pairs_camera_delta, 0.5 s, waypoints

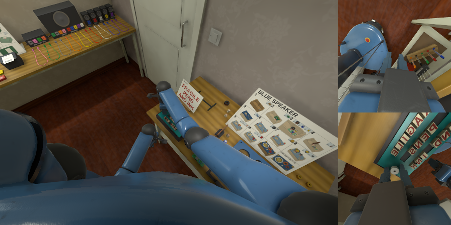R -29 -13 887, 0 51 86, -5 86 -51, 29. L -108 210 908, 0 51 86, 51 -74 44, 20. Base. Camera 1585, 0 -51 -86

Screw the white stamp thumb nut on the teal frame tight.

R: position x=+0 y=+0 z=+0 rotation rx=+0.0 ry=-22.7 rz=-38.3 grip=-17 | L: rotation rx=-0.2 ry=+0.1 rz=+0.2 | base forward=+0 left=+0 turn_left=+0.0
